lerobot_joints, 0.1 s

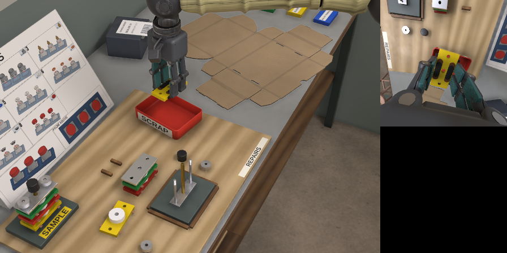R joints 120 24 65 77 -60 -85 -54, 857 -80 961, -1 1 -100, 99 16 -1, 41. Torso joints 436. Camera 46 577 1774, 55 -49 -68, -67 -74 -1
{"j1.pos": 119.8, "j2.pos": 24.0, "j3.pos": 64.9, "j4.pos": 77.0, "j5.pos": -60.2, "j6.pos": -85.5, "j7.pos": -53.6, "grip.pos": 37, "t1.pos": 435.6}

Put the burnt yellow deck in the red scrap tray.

{"j1.pos": 117.1, "j2.pos": 24.0, "j3.pos": 63.4, "j4.pos": 75.2, "j5.pos": -62.1, "j6.pos": -83.0, "j7.pos": -54.9, "grip.pos": 30, "t1.pos": 435.0}
